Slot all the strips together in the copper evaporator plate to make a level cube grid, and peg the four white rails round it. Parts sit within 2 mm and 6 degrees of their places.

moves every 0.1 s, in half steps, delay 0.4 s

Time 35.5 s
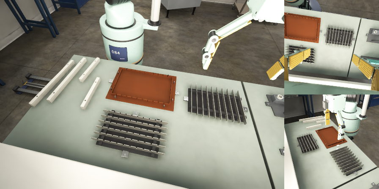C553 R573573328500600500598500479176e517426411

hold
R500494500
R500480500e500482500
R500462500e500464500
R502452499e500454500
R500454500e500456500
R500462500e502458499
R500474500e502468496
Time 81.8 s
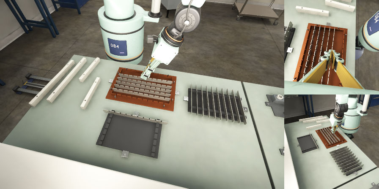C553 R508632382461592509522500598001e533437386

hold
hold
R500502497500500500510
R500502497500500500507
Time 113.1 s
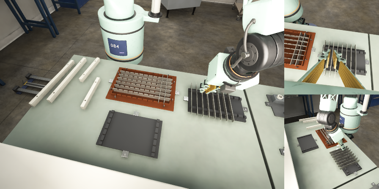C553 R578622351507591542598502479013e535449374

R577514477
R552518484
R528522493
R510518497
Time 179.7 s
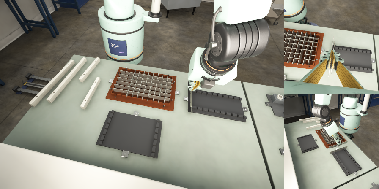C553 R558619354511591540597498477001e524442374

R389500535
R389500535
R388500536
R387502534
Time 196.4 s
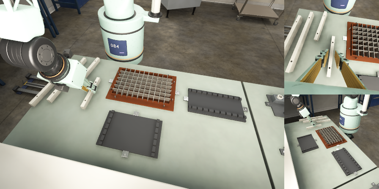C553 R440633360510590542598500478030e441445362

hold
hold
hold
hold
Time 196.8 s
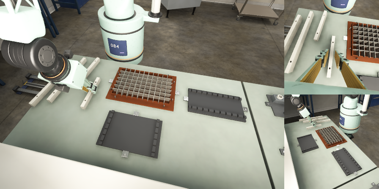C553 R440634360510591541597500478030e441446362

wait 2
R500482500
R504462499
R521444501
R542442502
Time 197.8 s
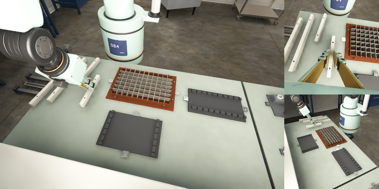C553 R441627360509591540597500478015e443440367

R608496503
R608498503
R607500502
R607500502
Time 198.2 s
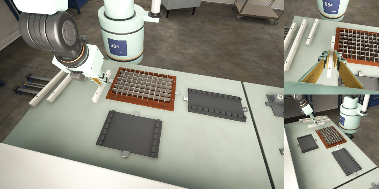C553 R459620361507591541598502479015e458434371

R608500503
R608500503
R608500503
R608502503
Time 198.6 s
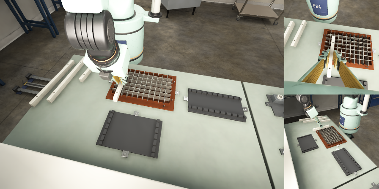C553 R481619362507591541598502479015e474433371

R607502502
R607502502
R608502501
R605504503
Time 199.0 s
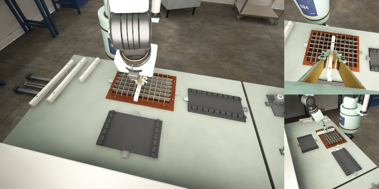C553 R504619362507591541598502479015e490433372

R594508502
R581512502
R553518499
R527520499
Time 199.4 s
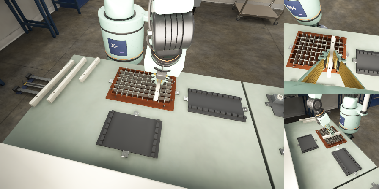C553 R526619363507591541598502479015e505435374

R508516501
R503510500
R499506498
R499506498
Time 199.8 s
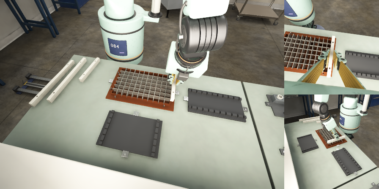C553 R543622363507591541598502479015e516438375

R500504500
hold
R500502500
hold
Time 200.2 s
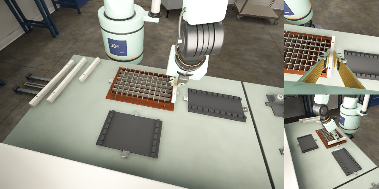C553 R544624363510591541597500478015e516440373

hold
hold
hold
R500502500
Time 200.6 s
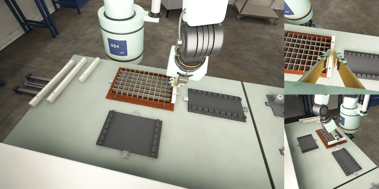C553 R544625363509591541598500478015e517440373

R501506502
R501508502500498500500
R500510500
R500510500
R500512500
R500510500
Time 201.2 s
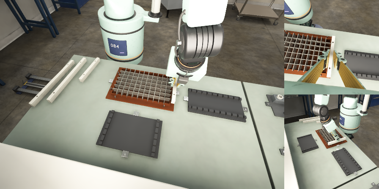C553 R544626364510591541598500478015e517441373

R500510500
R500510500
R500512500
R500512500
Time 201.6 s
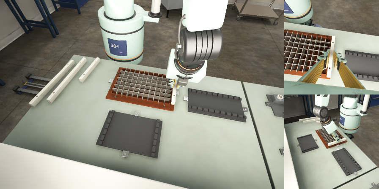C553 R544628364509591542598500479015e518443371

R500514500
R500512500
R500510500
R501506502
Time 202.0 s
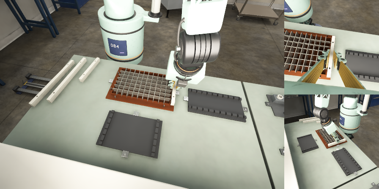C553 R544630364509591541598500479015e518444370

hold
hold
R500500500500500500515
hold
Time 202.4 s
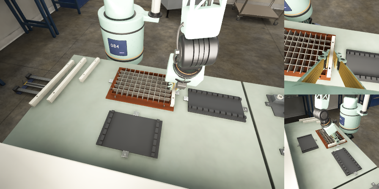C553 R544632364509591541598500479015e519446368

hold
hold
hold
hold
hold
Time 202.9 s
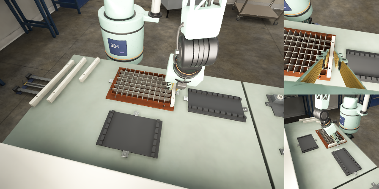C553 R544632364509591541598500479029e519446368

R498480501
R493462503
R466456512500502500500
R437466520
R411478530500504500500
R402490535
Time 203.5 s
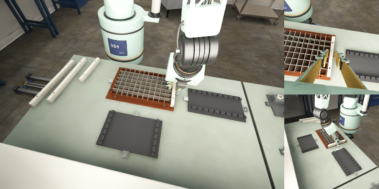C553 R544630364509591541598500479030e518445369

R398498536501502502500
R398500533502502503500
R398500536502502503500
R398502536
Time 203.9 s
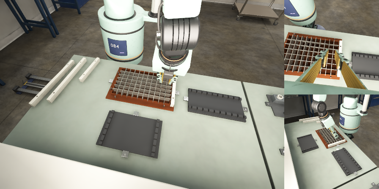C553 R529623369511591540597499476030e509437374

R398502536501502504500
R398500536
R398500536501500504500
R397500534502502506500
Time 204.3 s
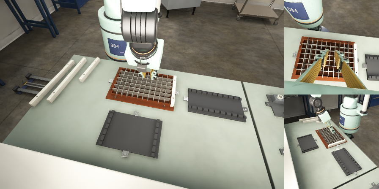C553 R508623376513591540596498474030e493433373

R397502534
R398502536502500506500
R398502536501500504500
R398500536502502506500
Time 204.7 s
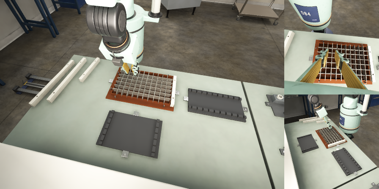C553 R487623383514591539596497472030e476431373

R397500534
R397502534502500506500
R398502536504500505500
R399504534502500506500
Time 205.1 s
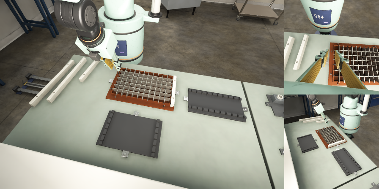C553 R465623391515591539595497469030e457430375

R408510530502500506500
R423514526502500506500
R451520516
R478522507
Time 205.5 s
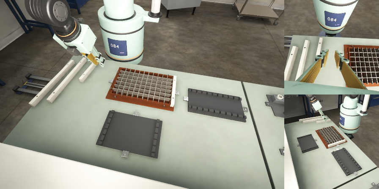C553 R444623398516590539594497467030e438430380

R493520501
R497514500
hold
hold
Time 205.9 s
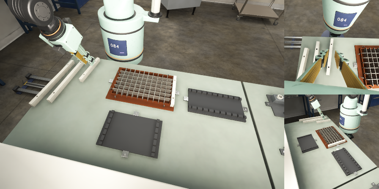C553 R430627403517591539594498466030e423432383

hold
R499510498
R499522498
R500526500
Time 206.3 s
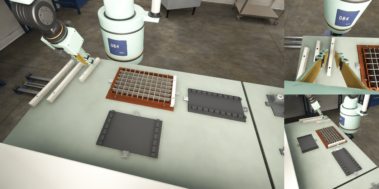C553 R430629403514590540594500467030e422435380

R500520500
R500512500
hold
hold
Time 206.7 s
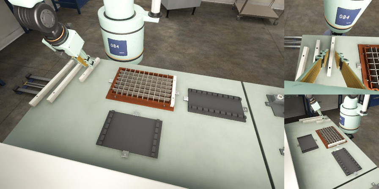C553 R430632403514590540594500467030e422437378

R500500500500500500470
R500500500
hold
hold
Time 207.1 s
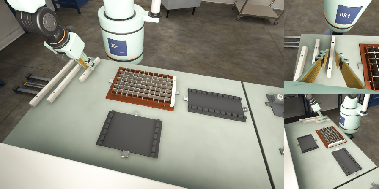C553 R430634403514590540594500467030e421440375

hold
hold
hold
hold
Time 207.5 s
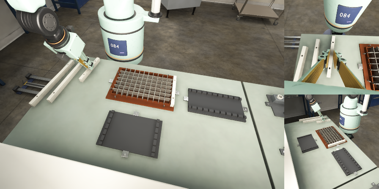C553 R430634403514590540594500467015e421440375

R500482500
R502464499
R514446492500498500500
R529444482
R556454468502496499500
R575472456502492499500
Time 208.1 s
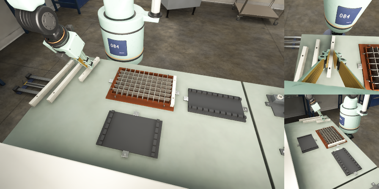C553 R430632403514590540594500467015e421439376

R587486448502492499500
R587492448500494497500
R588496450498494494500
R585500450498494494500
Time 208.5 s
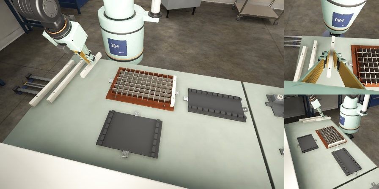C553 R438621398512591540595501470015e432429383

R575508456499496496500
R561514464499496496500
R540520476
R521520488
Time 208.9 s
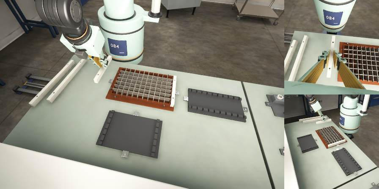C553 R456619387508591541597502476015e451428379

R506518495
R500510497
R499506498
R500504500
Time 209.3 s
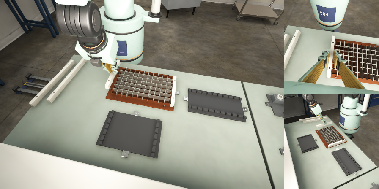C553 R467622381507590542598502479015e463431374

R500504500
hold
hold
hold
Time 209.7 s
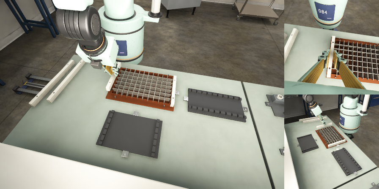C553 R467625381509591541598500478015e462433372

R500502500
R500506500
R500508500
R498510501
R498510501
R499512498
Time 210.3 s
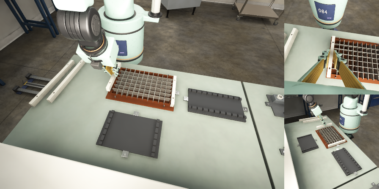C553 R467625381509591541598500479015e462433371

R500512497
R500512500
R500510500
R500510500
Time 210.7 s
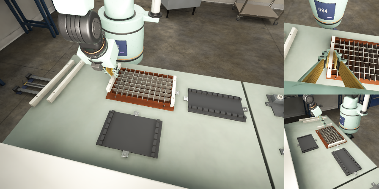C553 R467627381509591542598500479015e462435369

R500512500
R500512500
R500512500
R500510500
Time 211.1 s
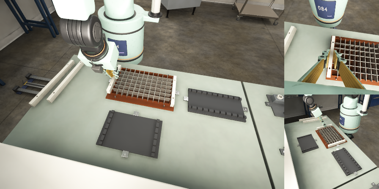C553 R467630381509591542598500479015e461437367

R500508500
hold
hold
R500502500500500500515
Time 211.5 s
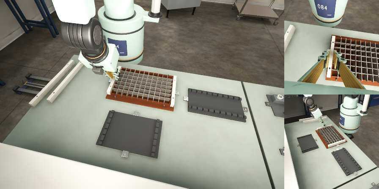C553 R467632380509591542598500479015e461439365

hold
hold
hold
hold
hold
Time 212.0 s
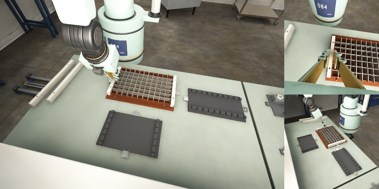C553 R467633380509591541598500479015e461440365

hold
R498482501
R493464501
R467454503
R435462506502502499500
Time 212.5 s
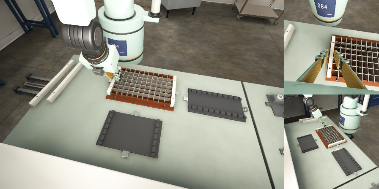C553 R467633380509591541598500479030e461440365

R409478508502504499500
R398492510500504500500
R394500508501504502500
R392500509
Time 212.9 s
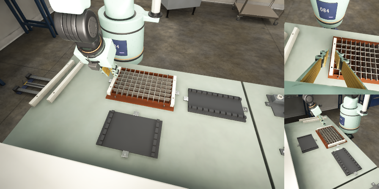C553 R463626381509591541598500478030e460434370

R394500508502502503500
R394500508501504504500
R392502509
R395506510501502504500
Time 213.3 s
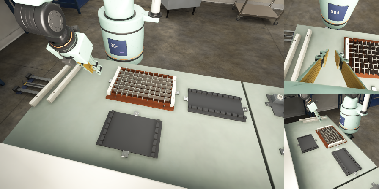C553 R442623383513591540597498475030e442432376

R407512508
R423518506502500506500
R451522503502500506500
R477522503
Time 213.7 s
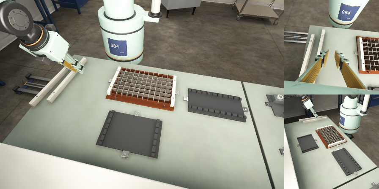C553 R419623384514591540596497472030e424434380

R493518501
R499512498
R500506500
hold
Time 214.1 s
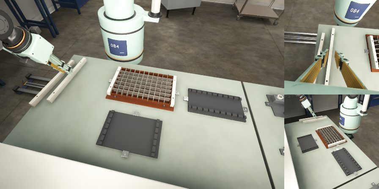C553 R406627385515590540595498470030e412438382

hold
hold
R500510500
R500520500
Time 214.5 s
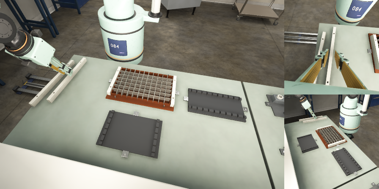C553 R405629385513590541596499470030e411440380

R500524500
R500520500
R500512500
hold
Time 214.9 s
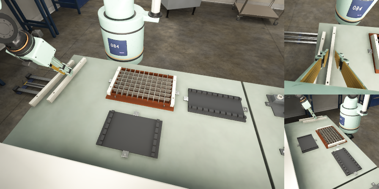C553 R405631385513590541596500471030e411440380

hold
R500498500498500501470
hold
R500500500500500500500
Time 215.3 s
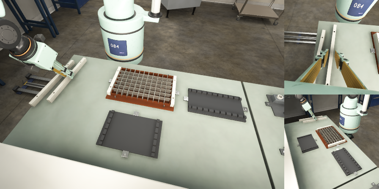C553 R405634385513590541596500471030e410444377

hold
hold
hold
R498480501
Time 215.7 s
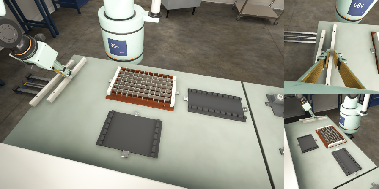C553 R405634385512591540596500471016e410443377

R503458500500498500500
R521442494500490500500
R542442485500480500500
R562458476503470500500
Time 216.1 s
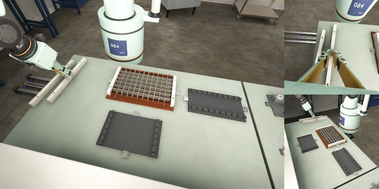C553 R405634385513591541596500471015e410443377

R573476470502464499500
R578490466502464499500
R579490468500464497500
R580494469500462497500
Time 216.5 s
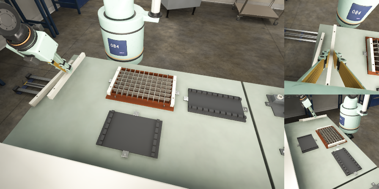C553 R411622383508591541598500480015e418435382

R580498469500462497500
R577500469500462497500
R577500469499464496500
R579500470499464496500
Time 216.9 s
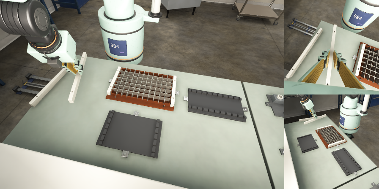C553 R427620377495591542600501508015e439431378

R579500470500464497500
R577500469500462497500
R579500468500462497500
R579500468499464496500
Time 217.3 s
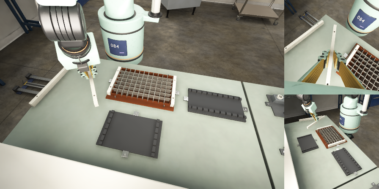C553 R444620370484590540593501536015e458431374

R579500468498464497500
R576500467499462498500
R579498468500462497500
R579498468500462497500
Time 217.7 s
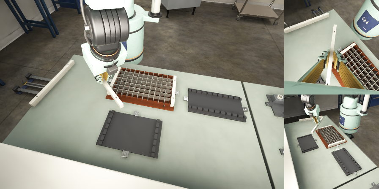C553 R460620364473590534579500561015e477432373

R579500468499462496500
R579502468498462497500
R576502467499462498500
R572506471499466498500
